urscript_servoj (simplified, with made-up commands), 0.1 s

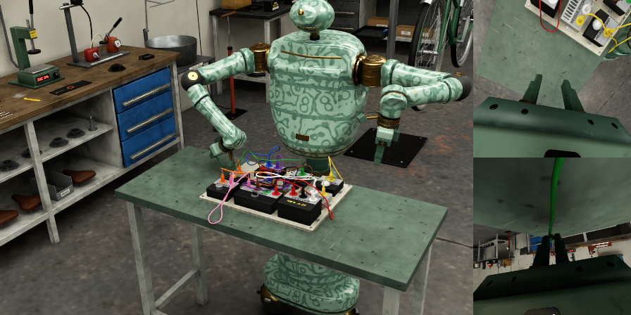R joints 88 37 -131 112 -146 126 147, 287 -343 907, -29 -72 -63, 94 -35 -4, 11. L joints 88 85 -80 118 130 -104 -8, 374 386 1089, 6 -16 -99, -96 -28 -1, 40. Torso joints 396. Base. Camera 1938 888 1877, -75 -51 -43, -54 84 -5
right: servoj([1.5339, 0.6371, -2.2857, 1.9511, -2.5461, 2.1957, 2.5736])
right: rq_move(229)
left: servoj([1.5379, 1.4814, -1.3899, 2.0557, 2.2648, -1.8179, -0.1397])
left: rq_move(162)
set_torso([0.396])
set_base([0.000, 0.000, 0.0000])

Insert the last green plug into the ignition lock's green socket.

right: servoj([1.6214, 0.6589, -2.2356, 2.0196, -2.4912, 2.1697, 2.4594])
right: rq_move(254)
left: servoj([1.5372, 1.4813, -1.3903, 2.0557, 2.2640, -1.8168, -0.1401])
set_base([0.000, 0.000, -0.0001])
